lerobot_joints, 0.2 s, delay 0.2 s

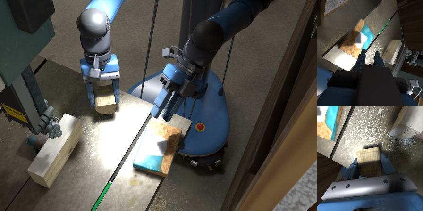R joints -17 13 96 7 -89 159, 551 -43 42, 28 21 -94, 63 -77 2, 58. L joints -7 -3 116 6 -68 52, 558 135 104, 69 -18 -70, 45 -65 62, 28. Torso joints 817. Camera 1027 332 904, -51 -22 -83, -44 90 3
{"right_j1.pos": -17.2, "right_j2.pos": 12.5, "right_j3.pos": 96.1, "right_j4.pos": 6.7, "right_j5.pos": -89.3, "right_j6.pos": 158.7, "right_grip.pos": 62, "left_j1.pos": -7.1, "left_j2.pos": -2.7, "left_j3.pos": 116.2, "left_j4.pos": 6.0, "left_j5.pos": -68.0, "left_j6.pos": 51.7, "left_grip.pos": 29, "t1.pos": 817.3}

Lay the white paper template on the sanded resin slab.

{"right_j1.pos": -19.5, "right_j2.pos": 13.2, "right_j3.pos": 93.1, "right_j4.pos": 6.7, "right_j5.pos": -87.3, "right_j6.pos": 161.0, "right_grip.pos": 41, "left_j1.pos": -7.0, "left_j2.pos": -2.7, "left_j3.pos": 116.2, "left_j4.pos": 6.0, "left_j5.pos": -68.0, "left_j6.pos": 51.7, "left_grip.pos": 29, "t1.pos": 817.3}
